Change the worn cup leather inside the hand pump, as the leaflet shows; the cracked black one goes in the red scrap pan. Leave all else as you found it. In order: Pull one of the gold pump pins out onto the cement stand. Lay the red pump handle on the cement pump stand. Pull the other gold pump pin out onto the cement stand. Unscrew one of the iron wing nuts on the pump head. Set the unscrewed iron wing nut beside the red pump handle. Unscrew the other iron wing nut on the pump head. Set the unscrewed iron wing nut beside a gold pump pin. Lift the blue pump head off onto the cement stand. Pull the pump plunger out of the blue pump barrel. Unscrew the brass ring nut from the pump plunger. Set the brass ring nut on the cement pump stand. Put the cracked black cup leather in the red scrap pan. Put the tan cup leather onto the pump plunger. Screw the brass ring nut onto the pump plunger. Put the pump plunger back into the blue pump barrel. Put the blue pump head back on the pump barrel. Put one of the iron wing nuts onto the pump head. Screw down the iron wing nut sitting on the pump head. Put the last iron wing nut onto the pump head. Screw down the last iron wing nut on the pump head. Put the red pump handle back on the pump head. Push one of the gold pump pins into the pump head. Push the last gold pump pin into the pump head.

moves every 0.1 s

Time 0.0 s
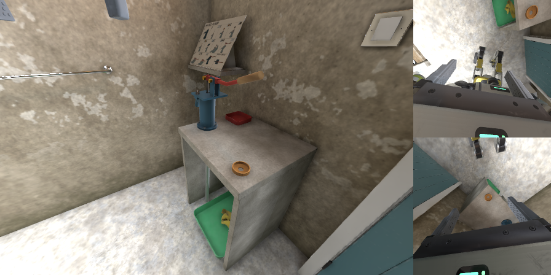C532 R537487311500600500400500504110e567466256 L465494295500600500600500497110e412473259 E502532

hold
R500498500 L500498500
R500492500e500492500 L500492500e500492500
R500484500e500483500 L500484500e500483500
R500477500e499479501 L500477500e501479500
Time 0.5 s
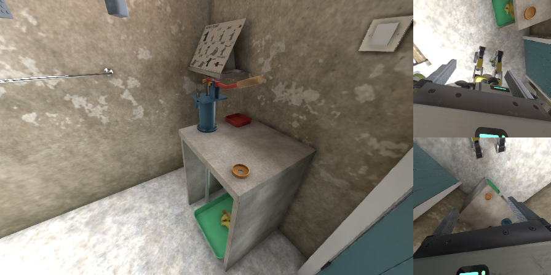C532 R537486311500600500400500504110e567468256 L464493295500600500600500497110e413475259 E502532

R500475500e493478499 L500475500e502478500
R500477500e492478497 L500477500e502479499
R500480500e497480499 L500480500e500480500
R500482500e503481502 L500482500e499481501
R500481500e502480501 L500481500e499481501
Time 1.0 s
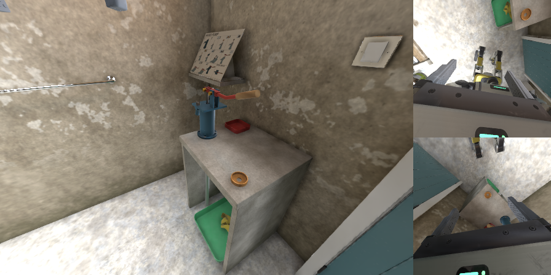C532 R537485311500600500400500504110e565467256 L465492295500600500600500497110e413474259 E502532

R500480500e500480500 L500480500e499480500
R500482500e505481502 L500482500e499480500
R500488500e508482500 L500488500e497483500
hold
R500499500
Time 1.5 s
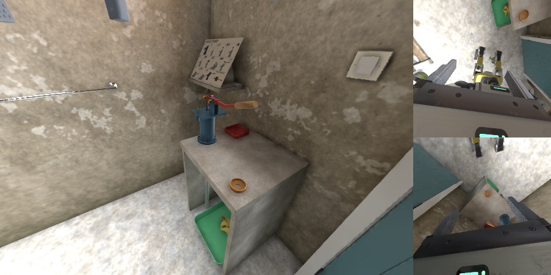C532 R537487311500600500400500504110e567466256 L465494295500600500600500497110e412474259 E502532

hold
hold
hold
B500500504
B500500513
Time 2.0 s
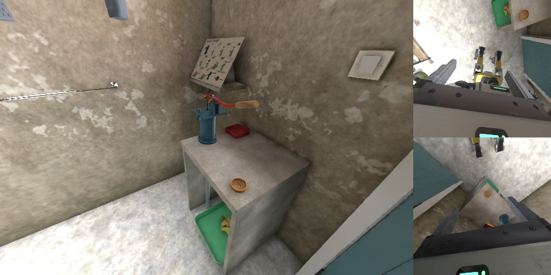C532 R537486311500600500400500504110e567466256 L465494295500600500600500497110e412474259 E502532

B500500526
R499500500 B500500539
L499500500 B500500551
R499500500 B500500560
L499500500 B500500566
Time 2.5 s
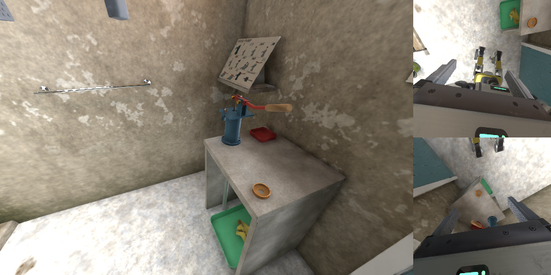C532 R537487311500600500400500504110e568466254 L464494295500600500600500497110e413474261 E502532

R499499500 B500500570
B500500573
B500500573
R500500500 B500500570
B500500565
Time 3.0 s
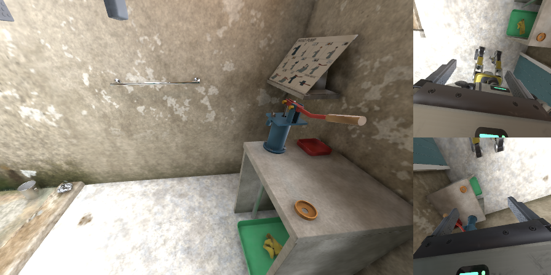C532 R537486311500600500400500504110e568467254 L464494295500600500600500497110e413474261 E502532

B500500558
B500500548
B500500537
R501500500 B500500525
B500500512
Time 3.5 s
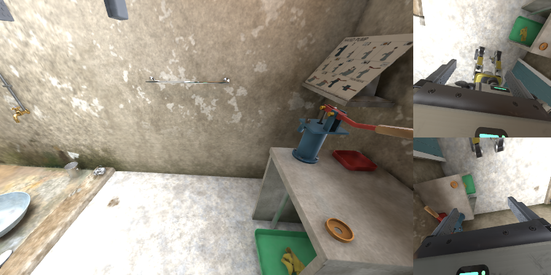C532 R537486311500600500400500504110e567467256 L464494295500600500600500497110e412474259 E502532

R502500500 L501499500 B502500502
B508500499
L501500501 B515500499
R499501502 B522500500
B528500500
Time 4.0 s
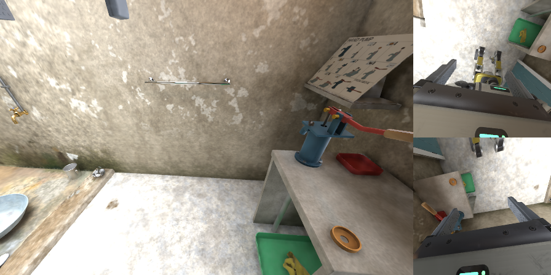C532 R537486311500600501400500504110e567467254 L465494295500600500600500497110e412474258 E502532

B535500500
B541500499
B546500499
B551500500
R500500500 B556500500
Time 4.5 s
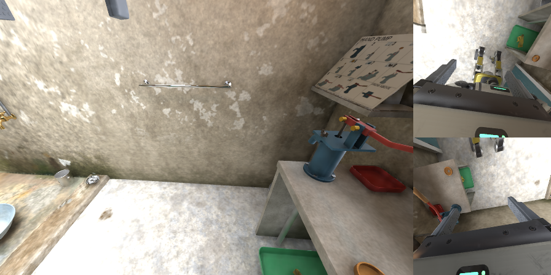C532 R537486311500600500400500504110e567467256 L465494295500600500600500497110e412474259 E502532

B560500499
B563500499
B566500499
B568500499
B570500499
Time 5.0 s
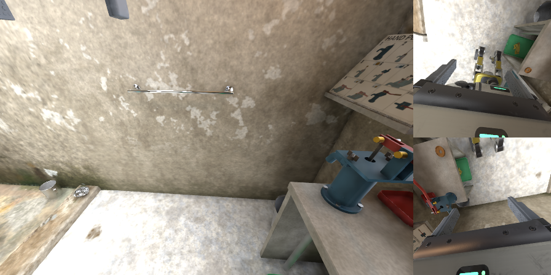C532 R537486311500600500400500504110e567467252 L465494295500600500600500497110e412473255 E502532

B571500499
B570500499
B569500499
B569500499
B567500499
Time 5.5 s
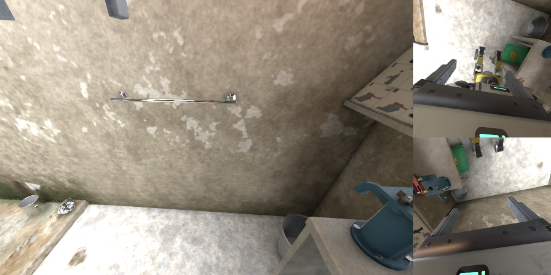C532 R537486311500600500400500504110e567467256 L465494295500600500600500497110e412474259 E502532

B564500499
B560500499
B556500499
B552500499
B548500500
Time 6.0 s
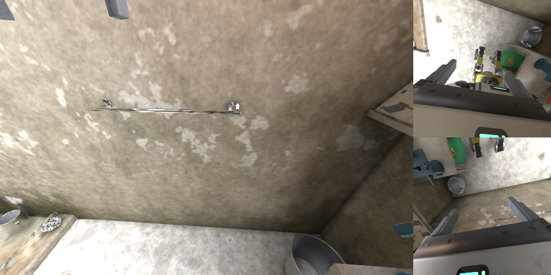C532 R537486311500600500400500504110e567466253 L465494295500600500600500497110e412473256 E502532

B542500500
B536500500
B529500499
B523500499
B516500500
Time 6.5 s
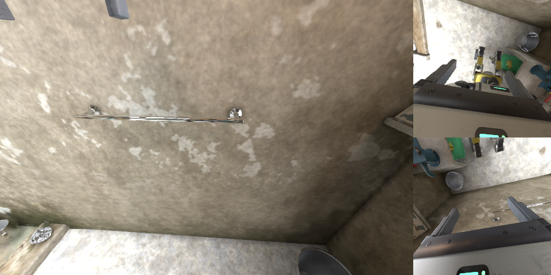C532 R537486311500600500400500504110e567466256 L465494295500600500600500497110e412473259 E502532

B510500500
hold
B500500496
B499500489
B500500482
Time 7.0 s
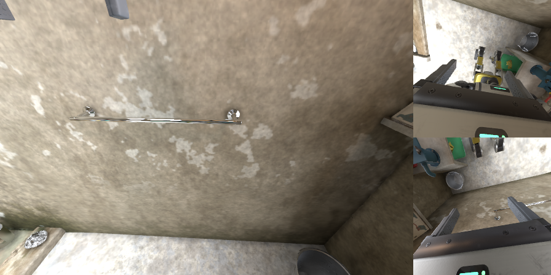C532 R537486311500600500400500504110e567467256 L465494295500600500600500497110e412474259 E502532

B501500476
R501500500 B501500470
B500500464
L501500500 B500500458
B501500452
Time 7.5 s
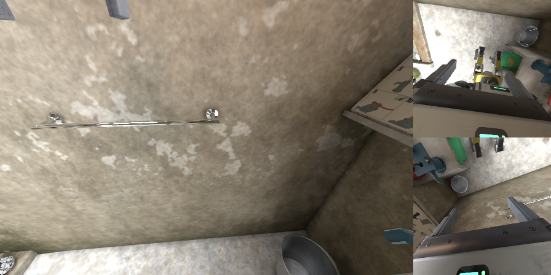C532 R537486311500600500400500504110e567467257 L465494295500600500600500497110e412474257 E502532

B501500447
B501500442
B500500437
B500500433
R501500500 B501500430
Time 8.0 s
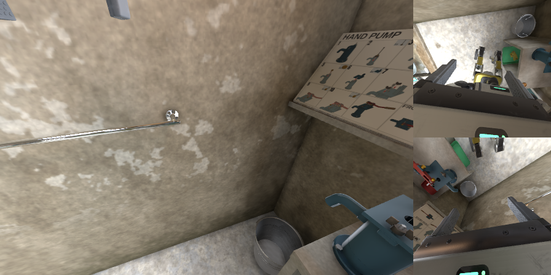C532 R537486311500600500400500504110e566467257 L465494295500600500600500497110e412473257 E502532

B501500427
B501499424
R500500499 B500499421
L501500500 B500500419
B501500418
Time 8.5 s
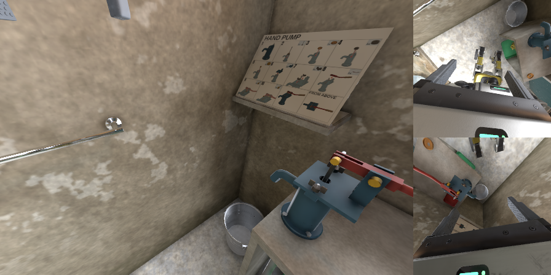C532 R537486311500600500400500504110e566467258 L465494295500600500600500497110e411473256 E502532

B501500418
B501500418
B500500418
B500500418
B501500420
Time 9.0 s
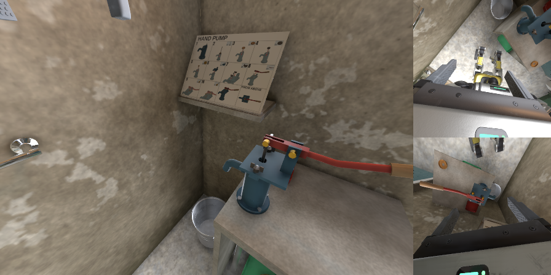C532 R537486311500600500400500504110e568466256 L465494295500600500600500497110e413473259 E502532

B501500422
B501500425
B500500428
B500500431
B501500435
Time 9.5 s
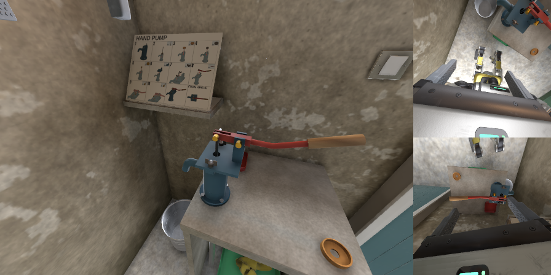C532 R537486311500600500400500504110e567467257 L465494295500600500600500497110e412473257 E502532

B501500439
B500500444
B500500449
B500500454
L499500500 B501500460
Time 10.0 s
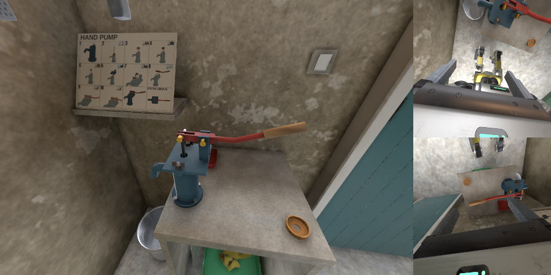C532 R537486311500600500400500504110e567466257 L465494295500600500600500497110e412473258 E502532

B501500466
R499500500 B500500472
R499500500 B500500478
B500500485
R499500501 L499500500 B500500492
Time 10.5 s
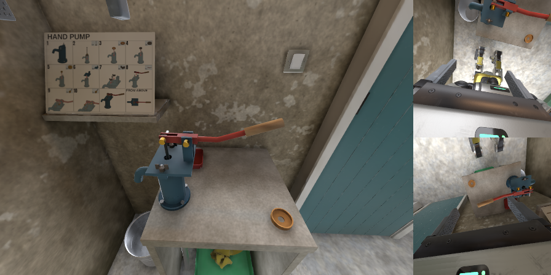C532 R537486311500600500400500504110e567466256 L465494295500600500600500497110e412473259 E502532

hold
hold
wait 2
E500504
E501518
E503534
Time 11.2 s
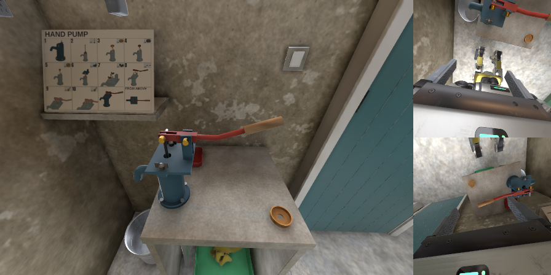C533 R537486311500600500400500504110e567466256 L464494295500600500600500497110e412473259 E502533

E503539
hold
hold
hold
hold
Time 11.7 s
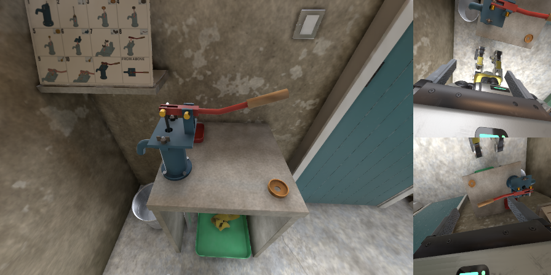C541 R538483312500600500400500505110e568463257 L465490297500600500600500496110e413470261 E503541

hold
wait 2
R503508502499501502460 L499504505502502501460
R507516505498501504460e521507506 L497509511505503502460
R509522507498502506460e531512510 L497512516507505504460
R510527507497502508474e536517511 L497513519508506505462
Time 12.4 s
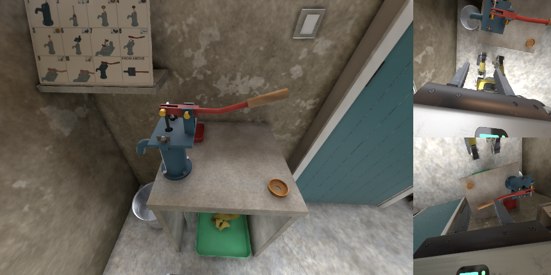C541 R541491315493600498401493507044e576466259 L464494302496600508599505490041e412471262 E503541

R510537505496503511500e542521509 L495515523510508505500
R509547504495504513500e547527507 L495517528513510506500
R504552502495505515500e546531506 L496515529514512506500
R499553499495506516500e541531502 L498512528514512506500
R493551495495507516500e535529498 L499509526513512505500
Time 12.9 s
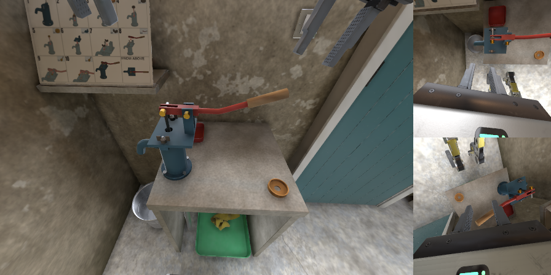C541 R543515316469595491406471516044e599481262 L462502316490595531595518475032e409474265 E503541

R488549492494508516500e529527497 L500506525513513505500
R483545491494509516500e524525497 L502503524514513504500
R481541491494510515500 L504501523514513504500
R479537492494511514500e519529502 L505499522513513504500
R478533492494511514500e517529502 L506497521513513504500
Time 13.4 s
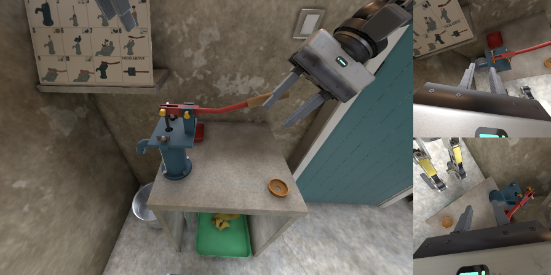C541 R533541311439578489425447539044e613496262 L464503330494581558583537457032e406477266 E503541

R477528493493512513500 L507495519513513504500
R477525494493513512500 L508493518514513504500
R479522495493513512500 L509491517514513503500
R480519497492513511500 L510490515513512503500
R481517498492514510500 L511488514513512504500
